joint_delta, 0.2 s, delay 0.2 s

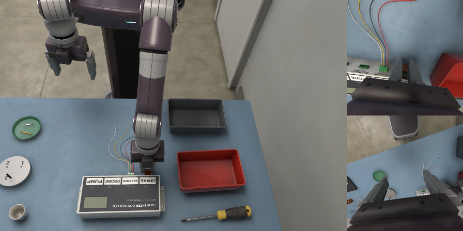R joints -22 11 30 95 0 44 22, 411 -50 234, 0 0 -100, 0 100 0, 94. L joints -1 70 5 63 -2 37 9, 604 189 38, 9 2 -100, -12 99 1, 19. Torso joints 804. Camera 962 228 868, -56 3 -83, -7 99 8

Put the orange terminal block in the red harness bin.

R502505499495501502498500 L499505498495501507500481
